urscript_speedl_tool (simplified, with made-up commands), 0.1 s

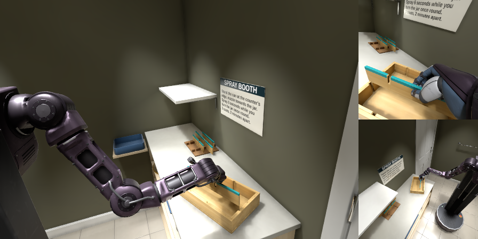R 83 530 681, -24 89 38, 79 -5 61, 1, tips 13 32 104, 20 46 105, 5 46 104, -8 36 47, -18 35 43. Base. Camera 1510, -3 34 94, 100 9 0

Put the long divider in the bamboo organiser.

speedl(in_tool([-0.017, -0.007, 0.027, 0.07, 0.06, -0.07]), a=5)
rq_move(255)
set_thumb([-0.012, -0.004, 0.003])
set_index([0.000, 0.000, 0.000])
set_middle([0.000, 0.000, 0.000])
set_ring([0.000, 0.000, 0.000])
set_little([0.000, 0.000, 0.000])
set_base([0.000, 0.000, 0.00])
